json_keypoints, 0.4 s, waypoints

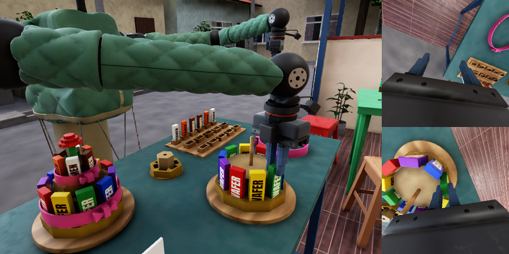R 933 -128 115, 0 0 -100, 94 -35 0, 15. L 716 540 267, 0 0 -100, 12 -99 0, 74. Base. Camera 1057 -616 391, -56 76 -34, 81 58 -4
{"right": {"points": [933.2, -128.4, 234.7, 916.3, -122.1, 114.8, 949.0, -134.5, 114.7]}, "left": {"points": [716.7, 540.0, 387.4, 722.0, 493.3, 267.3, 710.8, 586.7, 267.4]}, "base": [0.0, 0.0, 0.000]}

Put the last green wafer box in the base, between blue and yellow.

{"right": {"points": [933.0, -128.3, 226.9, 918.9, -123.1, 107.0, 946.2, -133.4, 106.8]}, "left": {"points": [716.6, 539.9, 387.5, 721.8, 493.2, 267.5, 710.6, 586.5, 267.5]}, "base": [0.0, 0.1, 0.000]}
